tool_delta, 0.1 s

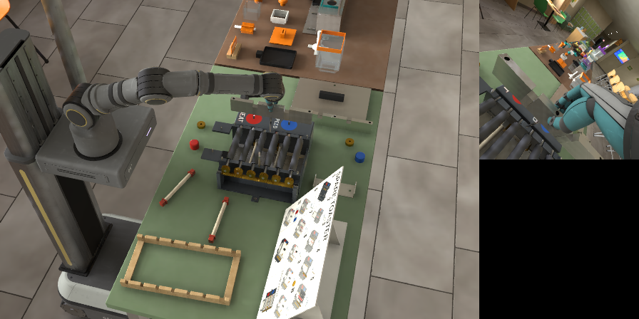R 62 1244 1255, -1 100 1, 22 -1 98, 9, tips 13 27 104, 17 49 105, 3 49 105. Base. Camera 1458, -2 77 64, 100 3 0

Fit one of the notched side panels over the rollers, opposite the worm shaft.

R500499508500500500491t499514496i500493497m500494497 B500500500
